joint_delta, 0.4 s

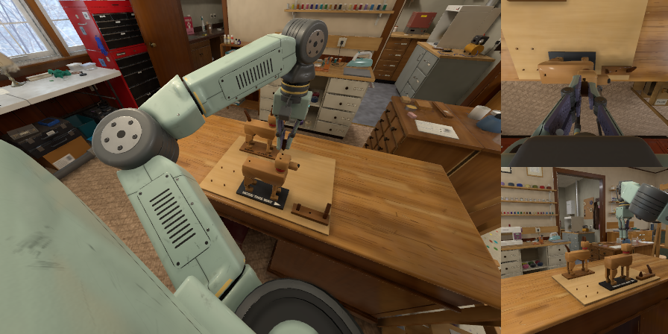R joints -81 111 67 102 64 107 141, 621 187 278, -1 0 -100, 19 -98 0, 11. Torso joints 619. Base. Head 34 45. Camera 224 45 581, 59 39 -71, 56 -83 0

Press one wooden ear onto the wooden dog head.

R498500502503502496500490 B500500500
